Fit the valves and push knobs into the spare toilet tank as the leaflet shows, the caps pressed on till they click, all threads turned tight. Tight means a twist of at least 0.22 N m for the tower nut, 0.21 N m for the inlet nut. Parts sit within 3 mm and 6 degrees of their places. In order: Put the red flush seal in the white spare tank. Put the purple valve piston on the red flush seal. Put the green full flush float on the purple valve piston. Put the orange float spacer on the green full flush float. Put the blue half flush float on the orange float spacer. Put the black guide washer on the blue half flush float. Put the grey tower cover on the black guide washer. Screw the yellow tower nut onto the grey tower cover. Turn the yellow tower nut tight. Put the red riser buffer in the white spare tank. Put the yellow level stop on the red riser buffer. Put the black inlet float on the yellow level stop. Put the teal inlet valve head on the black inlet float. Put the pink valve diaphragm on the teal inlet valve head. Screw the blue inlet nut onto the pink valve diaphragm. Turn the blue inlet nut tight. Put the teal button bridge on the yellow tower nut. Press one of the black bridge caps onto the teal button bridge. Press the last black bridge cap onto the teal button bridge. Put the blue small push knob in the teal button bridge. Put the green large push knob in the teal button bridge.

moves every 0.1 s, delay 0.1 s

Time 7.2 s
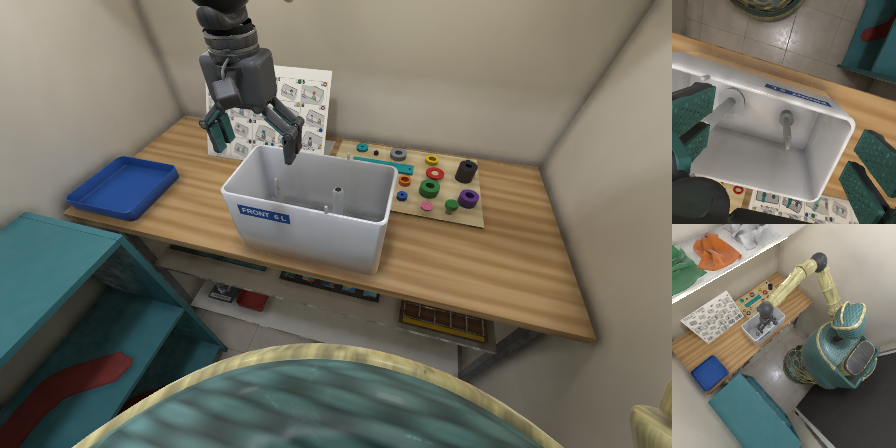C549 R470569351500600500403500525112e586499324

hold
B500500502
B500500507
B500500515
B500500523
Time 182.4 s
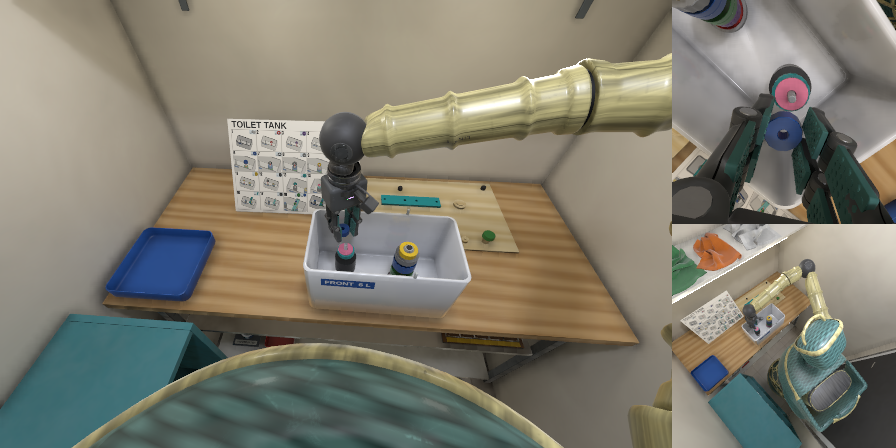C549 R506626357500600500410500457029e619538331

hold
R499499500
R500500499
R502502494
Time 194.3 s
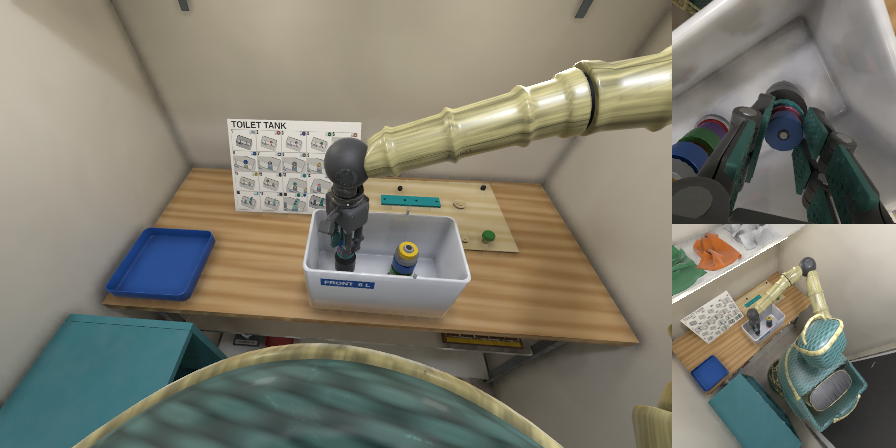C549 R507634352500600500446500584029e617531330

R501500499501552500500
R501500499500552499500
R501500499500552499500
R501500499501552499500
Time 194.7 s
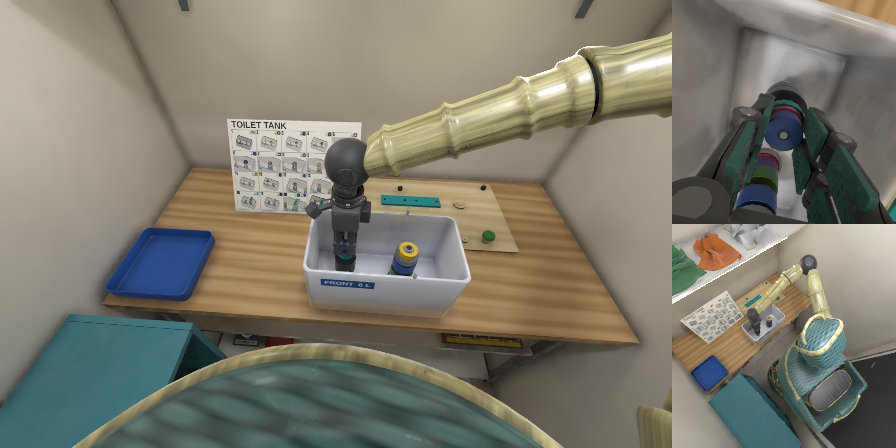C549 R507634352500600500521500598029e614525329

R501500499500552499500e489484497
R501500499500553499500
R501500499501553499500
R501499499500552499500
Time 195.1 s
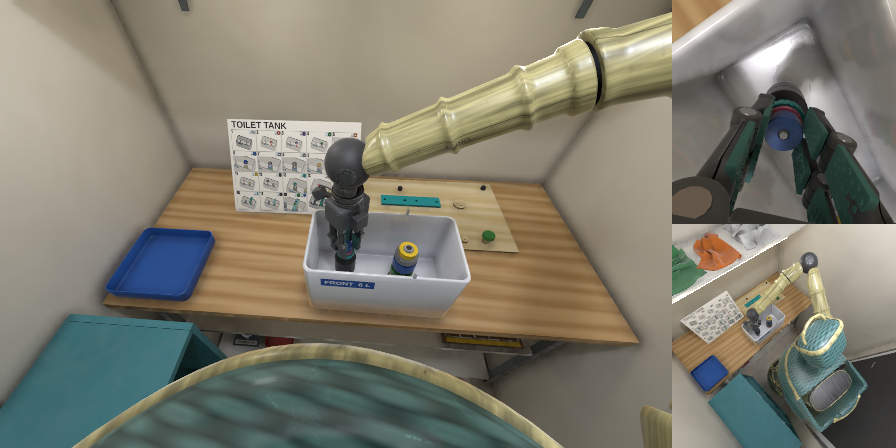C549 R507634352500600500589500546029e608516326

R501499499500552500500
R500499499500552499500
R500499499500552499500
R500499499500552500500
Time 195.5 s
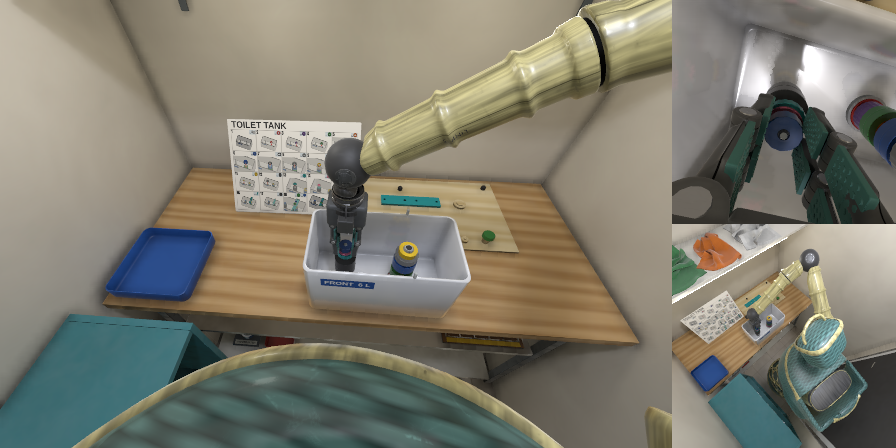C549 R507634352500600500596500471029e601507324

R500499499500552499500
R500499499500553499500
R500499499501553500500
R500499499501551499500
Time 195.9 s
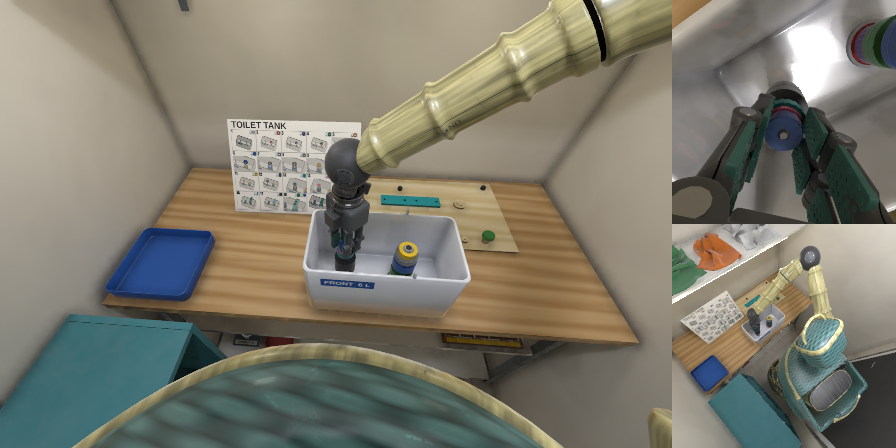C549 R507634352500600500547500412029e591496320

R500499500500534499500
R500498500500514500500
hold
hold
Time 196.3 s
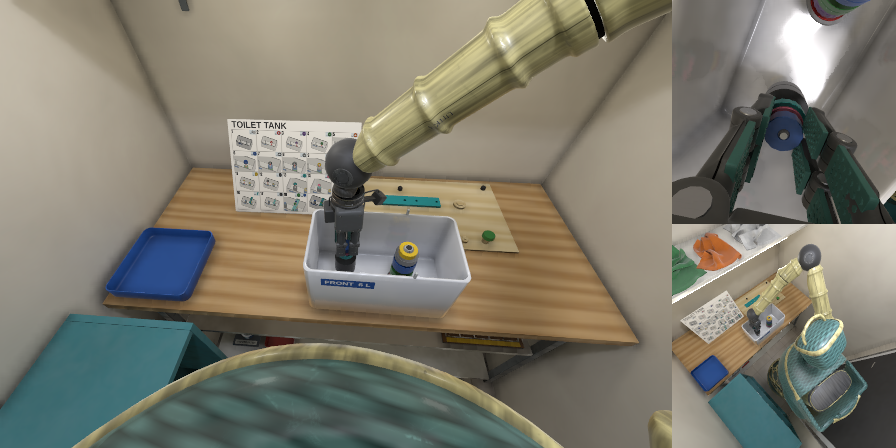C549 R508634352500600500508500400029e586492318

R500498500500500500510
R500498500500500500509
hold
hold
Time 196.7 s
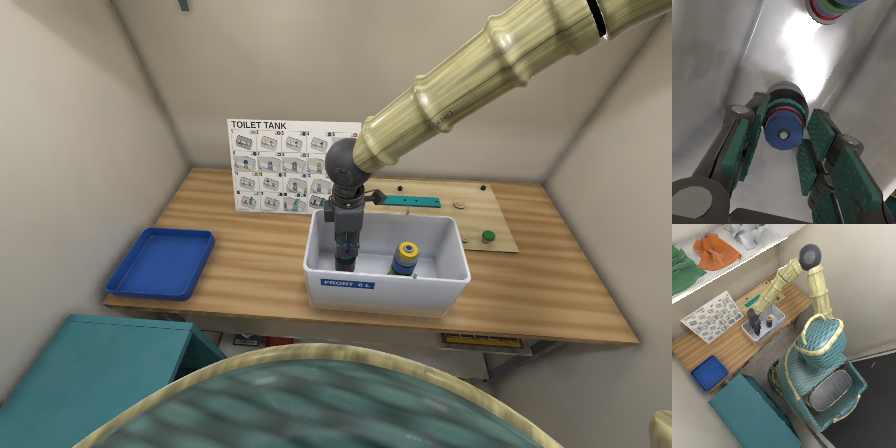C549 R507634352500600500507500400038e586492318

R500501500500491500500
R500501500500471500500
R500501499500455500500
R500500500500449500500
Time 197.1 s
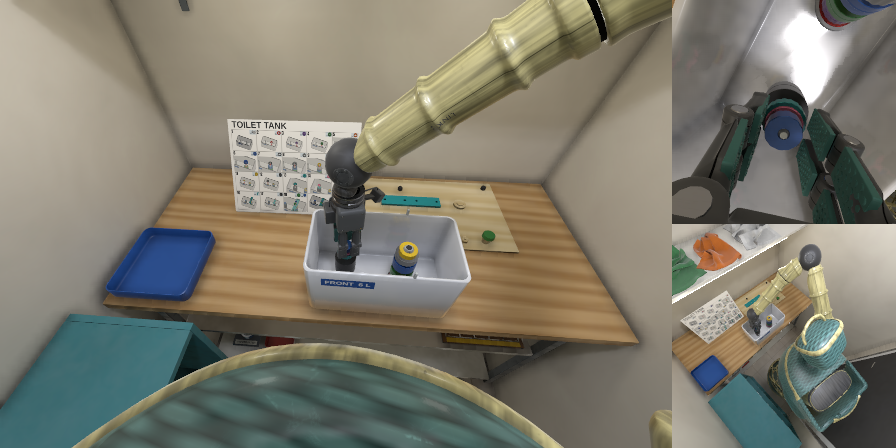C549 R508634352500600500535500406038e593497320

R499500500500448500500
R499500500500448499500
R499501499500448499500
R500500500500448500500
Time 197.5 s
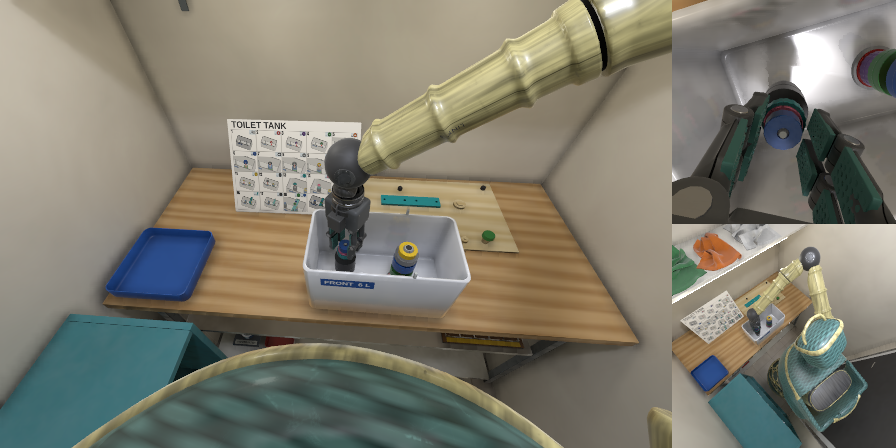C549 R507634352500600500591500458038e602507324

R500500500499448500500
R500500500499448500500
R499501500500448500500
R499501499500448500500
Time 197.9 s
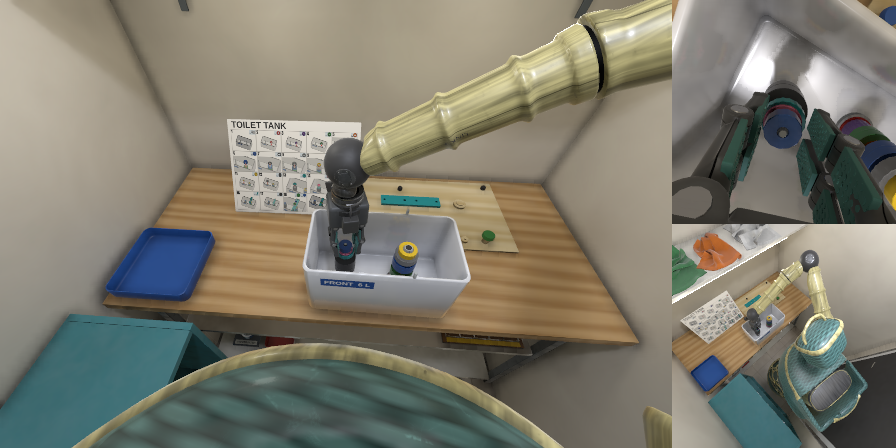C549 R508634352500600500594500534038e609516327

R500500499499448500500
R500500500499448500500
R500500500500448500500e512520504
R499500500500448500500
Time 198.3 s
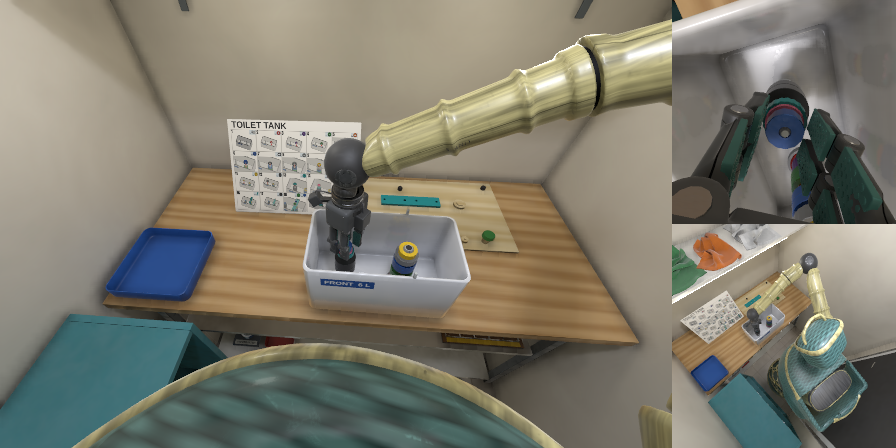C549 R508634352500600500543500590038e614525329

R499500500500448500500
R499500500500448500500
R500500499499448500500
R500500499499447500500
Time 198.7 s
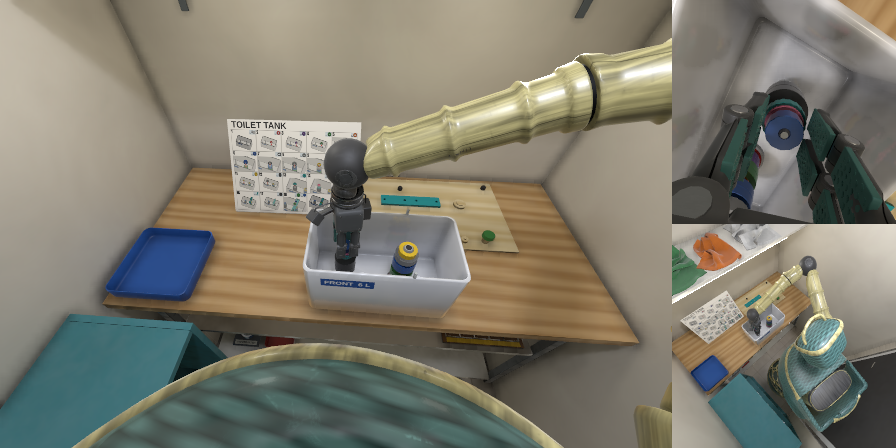C549 R507634352500600500477500597038e616530330

R500501500500448500500
R499500500500448500500
R499500500500448500500e505515503
R500500500500448500500
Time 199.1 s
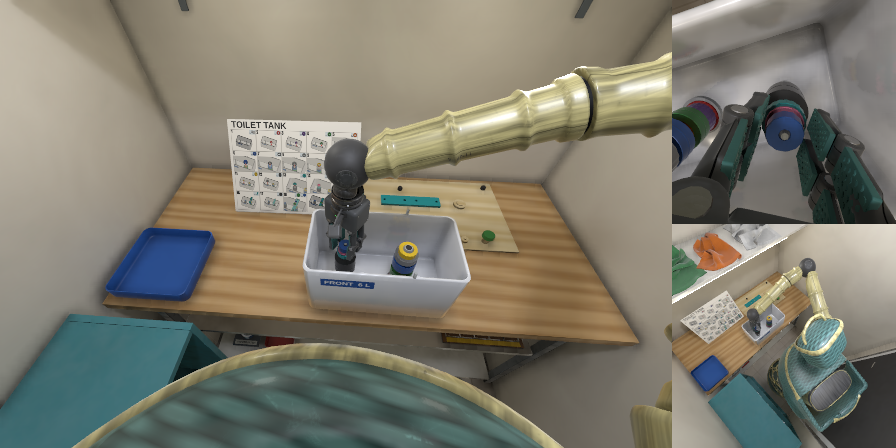C549 R507634352500600500410500544038e619537331

R500501500500448500500
R500500500500448500500
R499500500500456500500
R499500500500476499500e501508502
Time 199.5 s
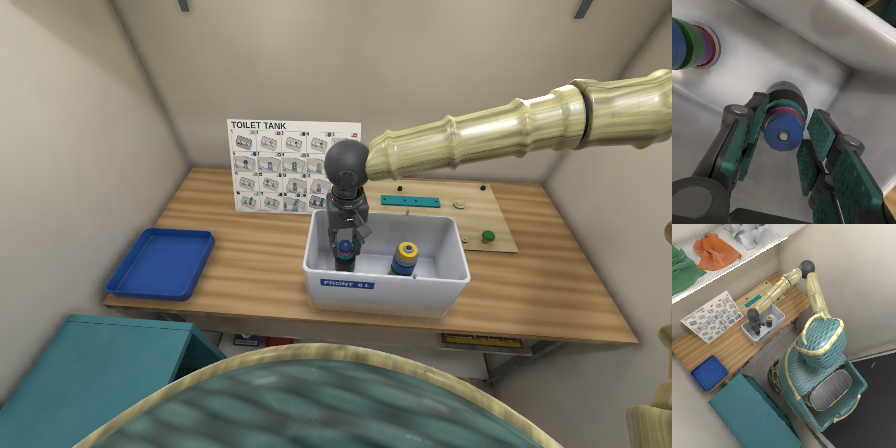C549 R507634352500600500403500478038e621541331

R500500500500492499500
R500500500500499500500
R500499500500501500481
hold
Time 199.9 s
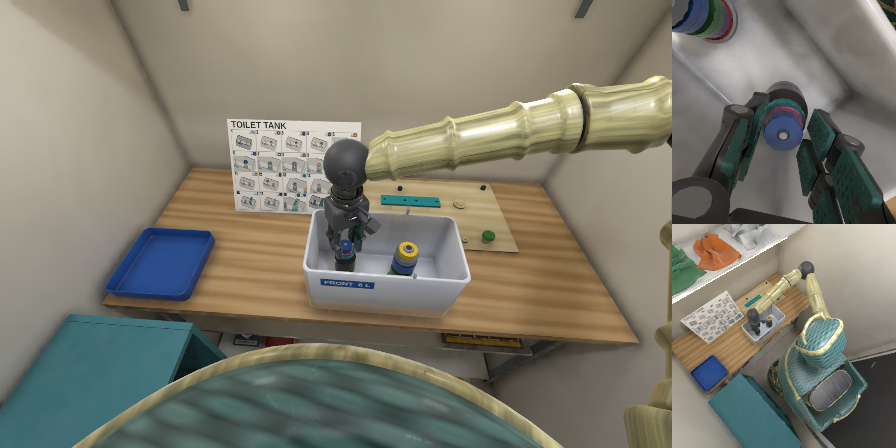C549 R507634352500600500410500457038e621542332

R500500500500500500500
hold
R499500499500508500500
R499500499500528500500
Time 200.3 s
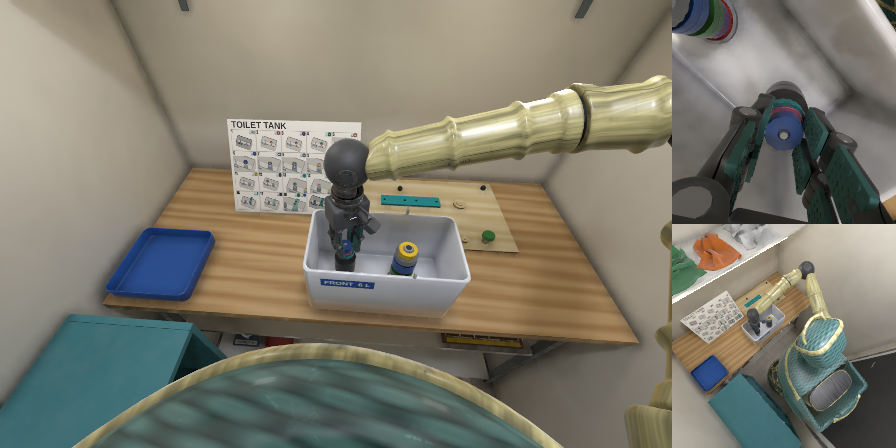C549 R508634352500600500409500459029e621542332

R499500499500545500500
R499500499500551500500
R499500499500552500500
R500500499501553500500
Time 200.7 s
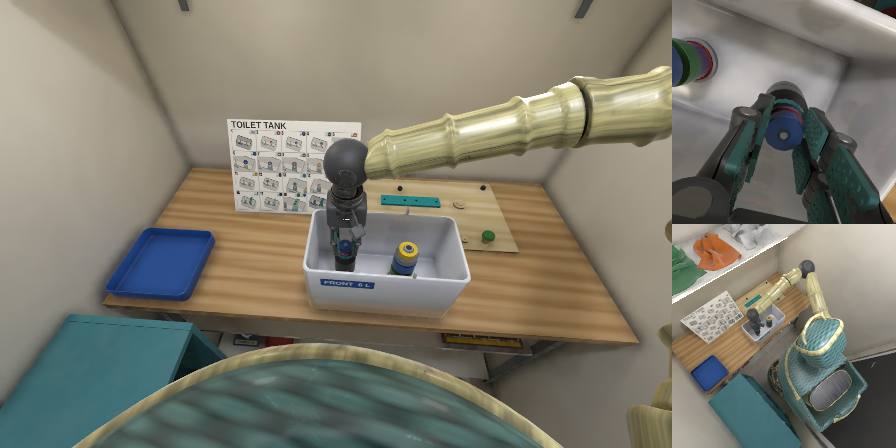C549 R507634352500600500402500522029e619537331

R500500499501552500500
R500500499500552500500e496490498
R500500499500552500500
R500500499501552500500
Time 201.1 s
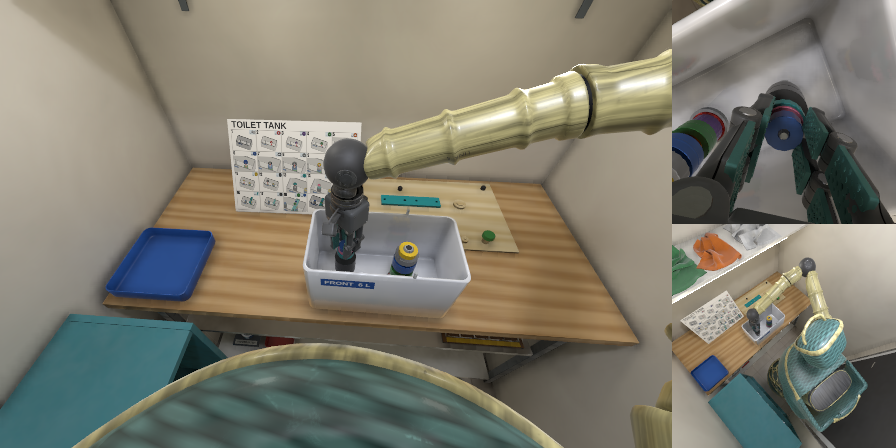C549 R507634352500600500446500584029e617532330

R500500499501553500500
R500500499501553500500
R500500499501552500500
R501500499501552500500
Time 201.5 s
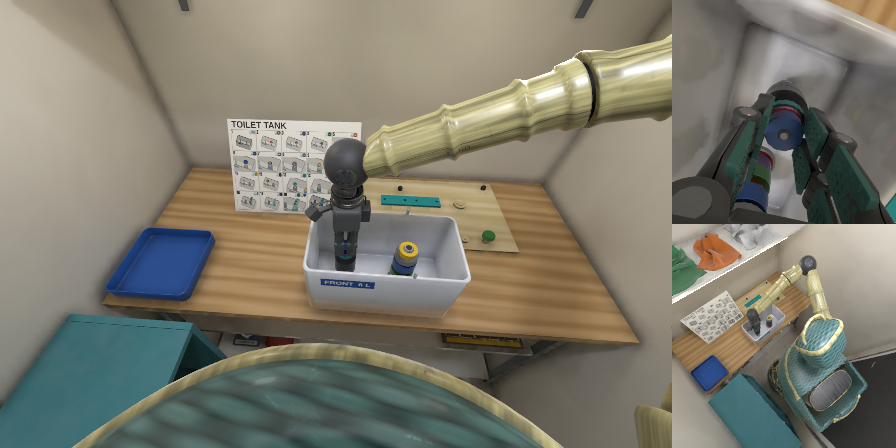C549 R507634352500600500512500599029e614527329

R501500499501552500500e492484496
R501500499501552500500
R501500499501552499500
R501500499500552499500
